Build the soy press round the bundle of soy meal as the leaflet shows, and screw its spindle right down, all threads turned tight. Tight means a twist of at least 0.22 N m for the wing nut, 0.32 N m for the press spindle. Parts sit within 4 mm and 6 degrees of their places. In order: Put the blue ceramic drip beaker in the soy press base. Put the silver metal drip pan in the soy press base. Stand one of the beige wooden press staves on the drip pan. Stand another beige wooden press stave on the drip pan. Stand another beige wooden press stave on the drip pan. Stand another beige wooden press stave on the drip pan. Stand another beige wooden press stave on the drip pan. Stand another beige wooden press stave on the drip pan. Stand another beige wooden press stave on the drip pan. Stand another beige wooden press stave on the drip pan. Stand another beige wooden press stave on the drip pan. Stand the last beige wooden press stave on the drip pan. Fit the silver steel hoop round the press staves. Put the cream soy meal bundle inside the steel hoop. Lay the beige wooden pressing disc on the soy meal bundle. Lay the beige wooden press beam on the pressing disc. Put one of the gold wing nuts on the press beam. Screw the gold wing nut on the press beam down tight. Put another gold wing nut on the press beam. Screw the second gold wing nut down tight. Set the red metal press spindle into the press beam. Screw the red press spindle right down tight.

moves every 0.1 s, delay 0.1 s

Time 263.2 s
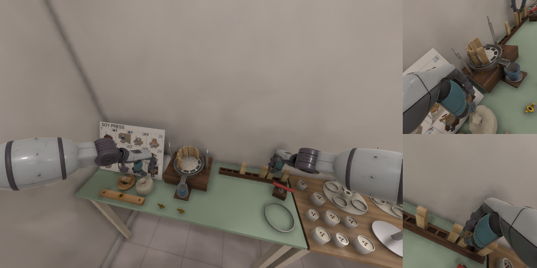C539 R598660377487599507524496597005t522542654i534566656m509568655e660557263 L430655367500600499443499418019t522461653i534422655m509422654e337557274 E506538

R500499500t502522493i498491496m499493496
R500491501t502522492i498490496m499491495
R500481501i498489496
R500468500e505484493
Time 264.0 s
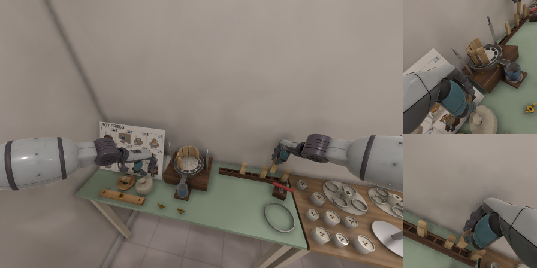C539 R599641377487599508524495597002t521544653i534566655m509568654e662550259 L430655367500600499443500418019t522461653i534422655m509422654e337557274 E506538

R477459490500485501500e504484490
R463475484499477500500e502488495
R453494479499470500500e499492503
R448509477499466500500e496496511
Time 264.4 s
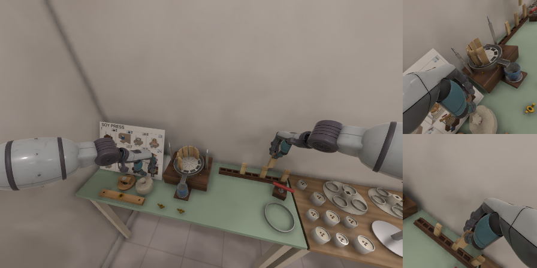C539 R587627372486599504498495600002t521544653i534566655m509568654e664543255 L430655367500600499443500418019t522461653i534422655m509422654e337557274 E506538

R448516477500466501500e493498517
R448518478500466501500
R448521477499466501500
R447523476499466501500
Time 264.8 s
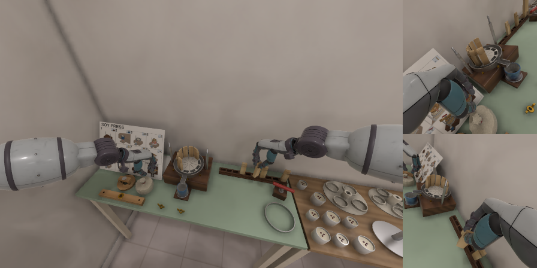C539 R565634361487599497451496587002t521544653i534566655m509568654e661542261 L430655367500600499443499418019t522461653i534422655m509422654e337556274 E506538

R446524476499466501500
R446525477499466501500
R448528477499466501500e475523539
R452533479500469501500e473528537
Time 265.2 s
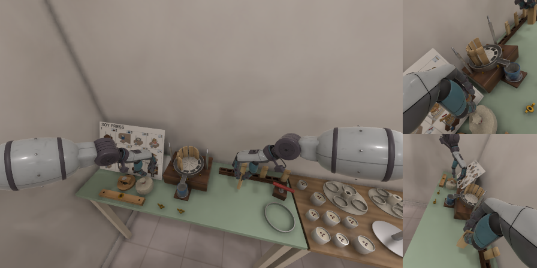C539 R543644351490599491415497553002t521544653i534566655m509568654e653546276 L430655367500600499443499418019t522461653i534422655m509422654e337557274 E506538

R458535482500474501500e473531533
R473532488499484501500t503520493i497489495e480527522
R488524494499493501500
R498512499
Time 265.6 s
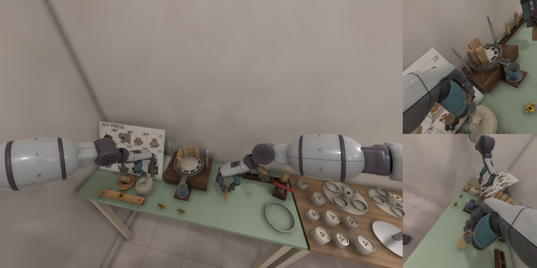C539 R529657345493599488403496524002t521544653i534566655m509568654e643557289 L430655367500600499443499418019t522461653i534422655m509422654e338557274 E506538

hold
hold
hold
R500501500
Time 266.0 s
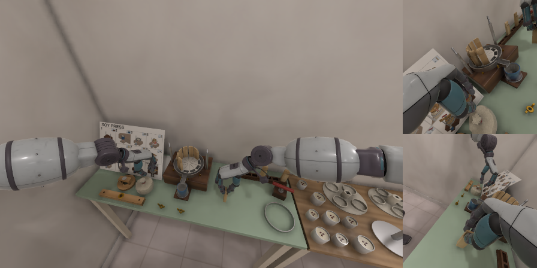C539 R528659345493599487403496523002t521544653i534566654m509568654e642560290 L430655367500600499443499418019t522461653i534422655m509422654e337557274 E506538

hold
hold
hold
R499500500501501499500
R497500500502503499500
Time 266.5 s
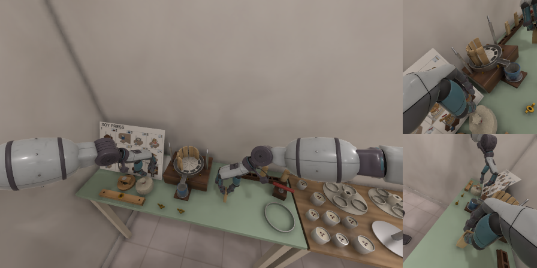C539 R529659345493599487403496523002t521544653i534566654m509568654e642560290 L430655367500600499443499418019t522461653i534422655m509422654e337557274 E506538

R496501499502504499500
R498503499
R500504500
R500504501501500500500
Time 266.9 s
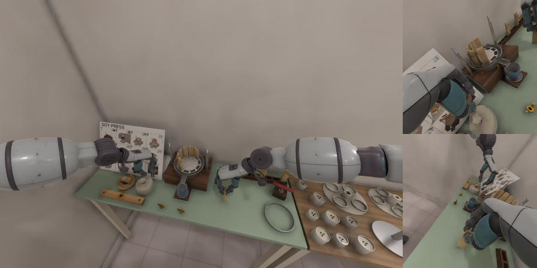C539 R528660344494599490404497527002t522544653i534566654m509568654e642558290 L430655367500600499443499418019t522461653i534422655m509422654e337557274 E506538

R500505500
R500505499
R500505500
R500505500
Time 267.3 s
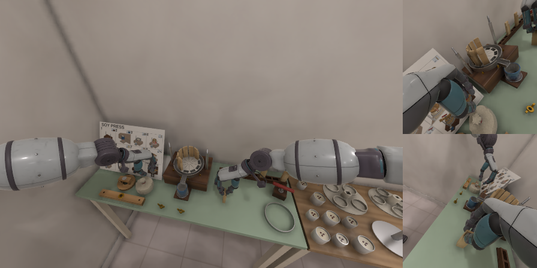C539 R528662344494599490404496527002t522544653i534566654m509568654e642559290 L430655367500600499443499418019t522461653i534422655m509422654e337557274 E506538

R500504500
hold
hold
hold
R500500500
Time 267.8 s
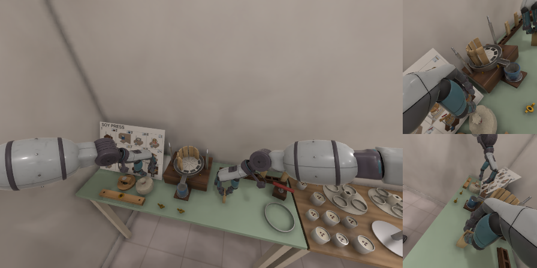C539 R528663345494599490404496527002t521544653i534566654m509568654e642560291 L430655367500600499443499418019t522461653i534422655m509422654e337557274 E506538

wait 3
Rt503518494i497490496m499492496
Rt501507498i499496499m500497499
Rt500499500i501500500m500501500
Ri501500500
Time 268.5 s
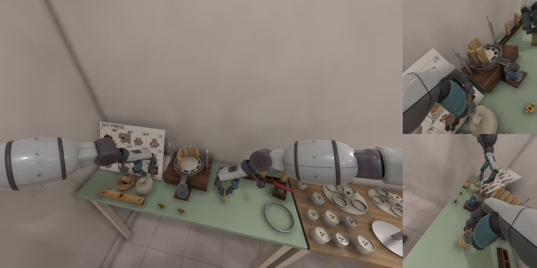C539 R528663345494599490404496527003t522544653i534567655m509568654e642560291 L430655367500600499443499418019t522461653i534422655m509422654e337557274 E506538

Ri500501500
Rt500500499m500501500
Rt500498500i499502500m500502500
Rt500494500i501510501m500508500
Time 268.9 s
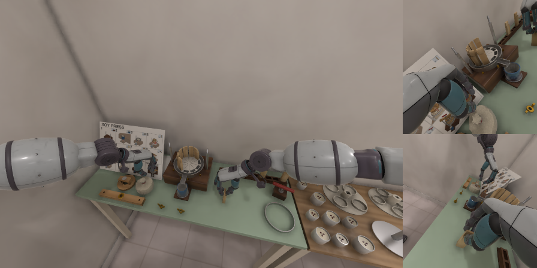C539 R528663345494599490404496527007t521542653i534568655m509570654e642560290 L430655367500600499443499418019t522461653i534422655m509422654e337557274 E506538

Rt500493501i500510500
Rt500496500
Rt500501500i499502499
hold
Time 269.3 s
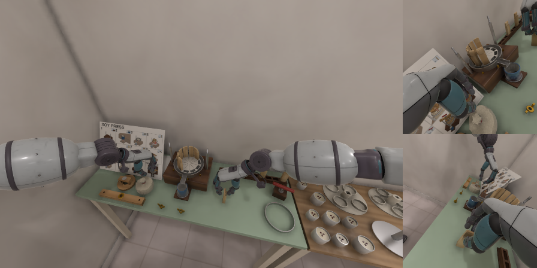C539 R528663345494599491404496527021t521536653i534578655m509578654e642560290 L430655367500600499443499418019t522461653i534422655m509422654e337557274 E506538

Lt500502500i500499500m500499500
R500494500 L504494499500502500500t500503500i500498500m500498500
R501485500 L510486498500504500500i500498500
R513475502501505499500 L527481494500509500500
R528470506502510498500e520475479 L546482489500516500500
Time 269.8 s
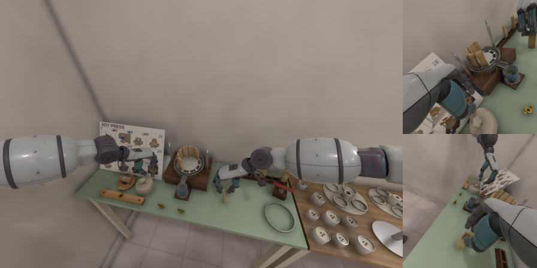C539 R528659345494599491404497528019t521538653i534578654m509578654e642558290 L433652366500600499440500420023t521464653i534420655m509420654e337556274 E506538

R546473510503517498500e526472468 L560487486501520500500
R559482513503522497500e528477460 L565493484500522500500
R565493515503524496500e526485459 L566497485500523499500
R563501515503523496500e522493462 L565499485500523499500
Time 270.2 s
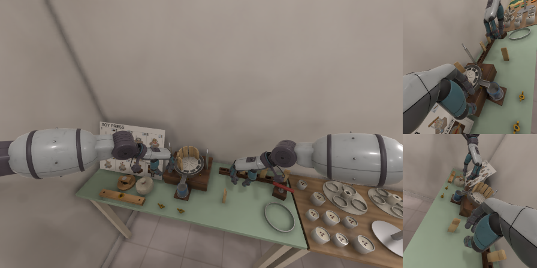C539 R549649350496600497415498552019t521538653i534578654m509578654e652548277 L458647361500600500419500441024t521464653i534420655m509420654e343557286 E506538

R547510511503517496500 L564502484500522499500
R527514507502510497500 L564500485500522499500e537504544
R511513503501505498500 L564502485499523499500e541504545
L565501486500523499500e545505544
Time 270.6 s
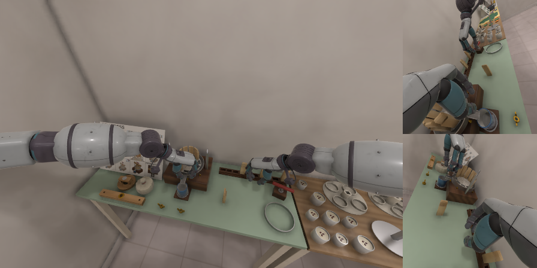C539 R566653354499600500428500570019t521538653i534578654m509578654e659548266 L485647354501600500404501471024t521464653i534420655m509420654e357559304 E506538

L565502485500522499500e549509541
R500499500 L565503485500522499500e552510539
L562509484499522499500e554515535
L558514486500520499500e554519530
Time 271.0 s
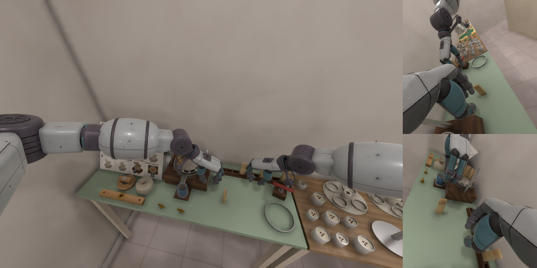C539 R566654354500600500429500570019t521538653i534578654m509578654e659548266 L513648347502600500400502504024t521464653i534420655m509420654e378562322 E506538

L543517490500515499500e541518519
L524519494500508499500e525515509
L508513498500503499500
hold
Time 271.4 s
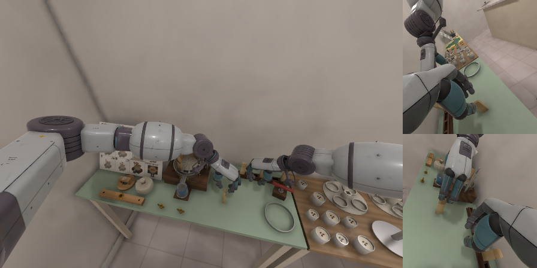C539 R566654354500600500429500570019t521538653i534578654m509578654e658548265 L528655343502600499403502522024t521464653i534420655m509420654e396569331 E506538

hold
hold
hold
hold
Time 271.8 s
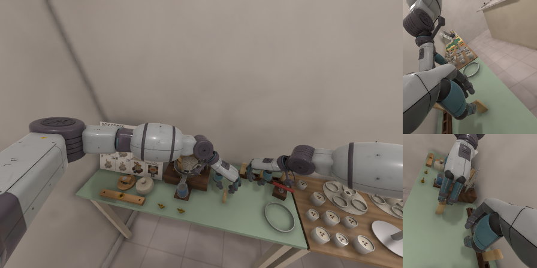C539 R566654354500600500429500570019t521538653i534578654m509578654e659548266 L528656343503600499403503523024t521464653i534420655m509420654e397570331 E506538

L500500500
hold
L500501500
L499507500500499499500
L498514501t500499500i500501500m500501500
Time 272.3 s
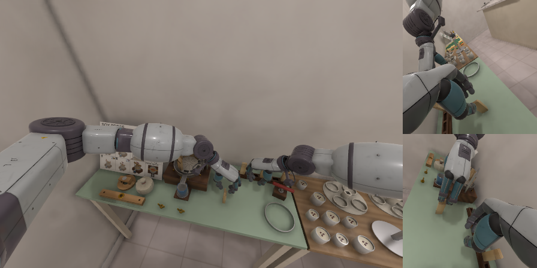C539 R566654354500600500429500570019t521538653i534578654m509578654e659548266 L528656343503600499403503523024t521464653i534420655m509420654e397570331 E506538

L498518501500499499500t500496500i500505500m500504500
L499518501501499499500m500505500
L500513500t500496500i500506500m500505500
Lt500497500i500506500m500505500
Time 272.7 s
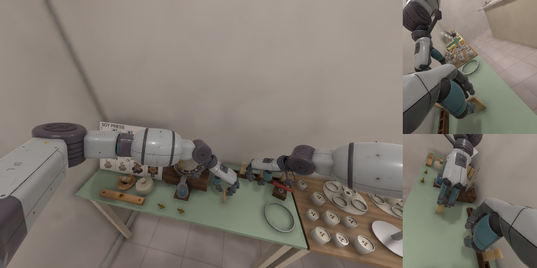C539 R566654354500600500429500570019t521538653i534578654m509578654e659548266 L528663344504600499402504521017t521461653i534424655m509423654e396574329 E506538

Lt500497500i500506500m500505500
Lt500497500i500506500m500505500
Lt500496500i500506500m500505500
Lt500496500m500505500
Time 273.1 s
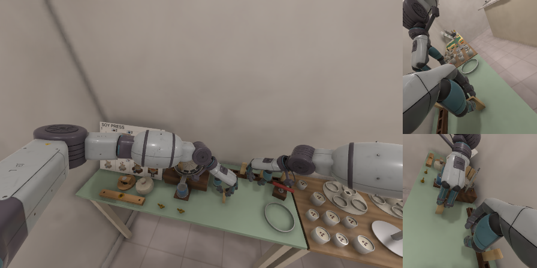C539 R566654354500600500429500570019t521538653i534578654m509578654e659548266 L528664344504600500402504521007t522458653i534431655m509429655e396575329 E506538

Lt500499499m500501499
Lt501490497i499505498m500503498
L500500500t502482494i498509496m499507496
L500494500t502479493i497510496m499509496e500494502
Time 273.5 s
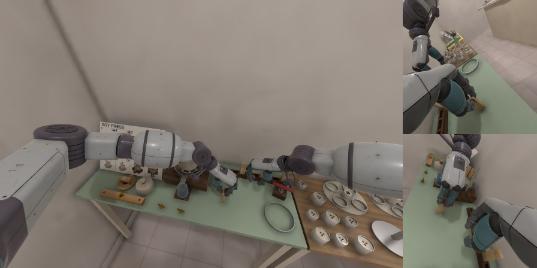C539 R566654354500600500429500570019t521538653i534578654m509578654e659548266 L528664344504600500402504521005t522458653i534434655m509431654e396575329 E506538

L500485501i497510496e498489502
L497471504500499500500t502480493m500510495e493483501
L493459509499498500500i498511495e489477500
L487450517499496500500e485473498
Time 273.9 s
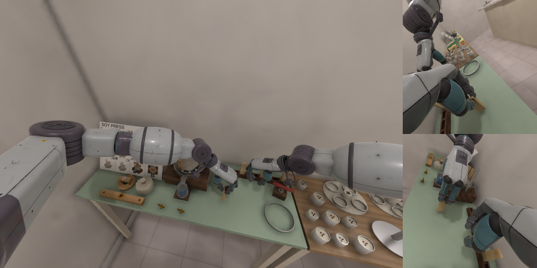C539 R566654354500600500429500570019t521538653i534578654m509578654e659548265 L528660344504600500402504521003t521456653i533433655m509432654e395571330 E506538

L483446522500495500500e482472496
L480446526500495501500e482472494
L479448528499494501500e484474494
L479447530499494500500e484474493
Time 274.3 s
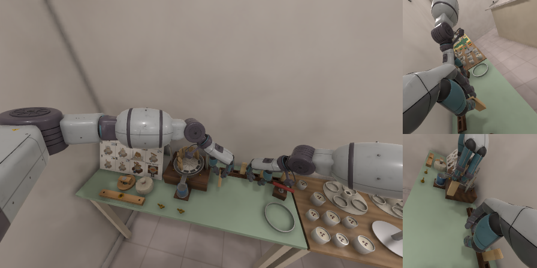C539 R566654354500600500429500570019t521538653i534578654m509578654e659548266 L521636353504600500401504514002t521456653i534434654m510432654e388559328 E506538

L478450529499494500500e486476494
L478448530500494501500e487476494
L478449530500494501500e490477494
L477450532500493501500e491478494
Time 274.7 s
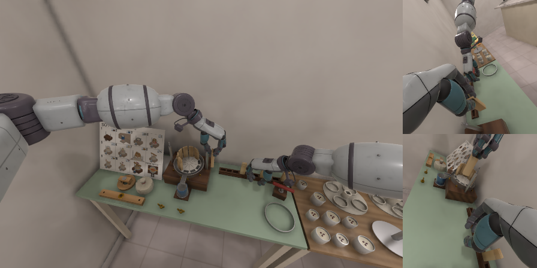C539 R566654354500600500429500570019t521538653i534578654m509578654e659548265 L512614365504600500400504505002t521456653i534434654m510432654e381549325 E506538

L475455534500493501500e492480494
R500501500 L475482534500493501500e493493495
L477512532500493500500e495506497
L483541523499495500500t503480493i497510496e497518499
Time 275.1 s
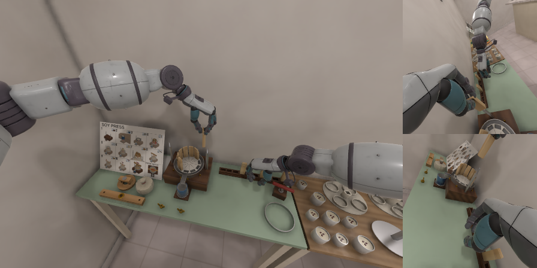C539 R566654354500600501429500570019t521538653i534578654m509578654e659548266 L501597380504600500400504495002t521456653i534434654m510432654e378542323 E506538

L491554513500497500500e500523500
L497553505e502522500
L500547502e503520501
L500544502e504519502
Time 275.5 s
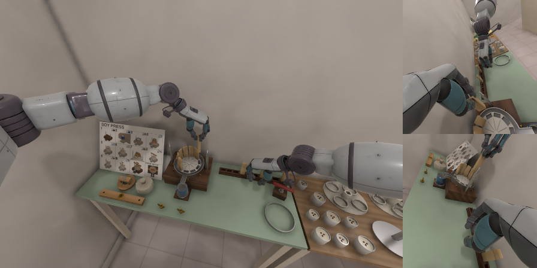C539 R566654354500600500429500570019t521538653i534578654m509578654e659548265 L497616386504600499401504490002t522456653i533434655m510432654e377550322 E506538

L500542502
L500533503
L500526502
L500515501
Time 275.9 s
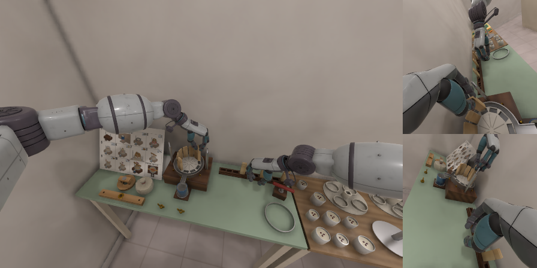C539 R566653354500600500429500570019t521538653i534578654m509578654e659548265 L496633387504600500401503490002t522456653i533434655m510432654e379558323 E506538

L500505500
hold
hold
hold
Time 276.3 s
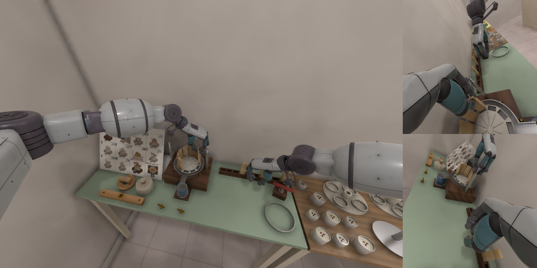C539 R566653354500600500429500570019t521538653i534578654m509578654e659548265 L497637387504600500401504490002t522456653i533434655m510432654e380560323 E506538

hold
hold
L500500501500499501500
L500500503500497501500
L501500504500496501500
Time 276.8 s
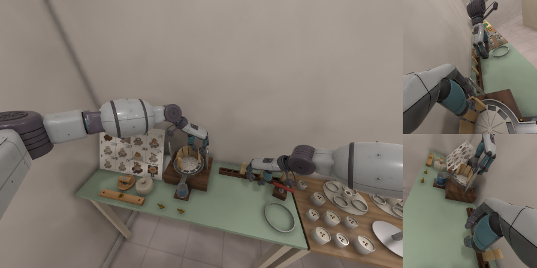C539 R566654354500600500429500570019t521538653i534578654m509578654e659548265 L496637387503600500401503490002t522456653i533434655m510432654e380560323 E506538

L501503502500497501500
L500505501
L500506500
L500505500
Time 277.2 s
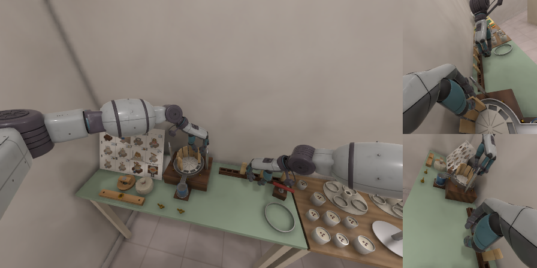C539 R566654354500600500429500570019t521538653i534578654m509578654e659548265 L497638389502600500401502486002t522456653i533434655m510432654e380560324 E506538

L500505500
L500505500e501499500
L500505500
L500504500
